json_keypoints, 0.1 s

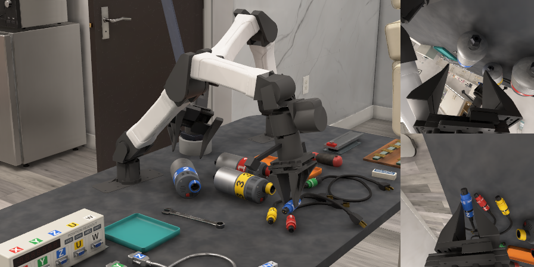R 583 -249 84, 26 5 -96, -94 -21 -27, 20. L 173 -184 86, 52 -59 -62, 53 79 -32, 75. Camera 1443 -1304 661, -70 65 -30, 68 74 -1
{"right": {"points": [551.3, -255.7, 199.1, 601.9, -245.0, 89.0, 563.9, -253.4, 78.1]}, "left": {"points": [110.6, -113.0, 159.9, 197.6, -146.7, 70.7, 147.6, -221.6, 100.9]}}

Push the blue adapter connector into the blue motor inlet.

{"right": {"points": [528.8, -253.7, 222.4, 576.8, -251.2, 111.4, 547.6, -250.8, 102.9]}, "left": {"points": [110.6, -112.9, 159.9, 197.6, -146.7, 70.8, 147.6, -221.6, 101.0]}}
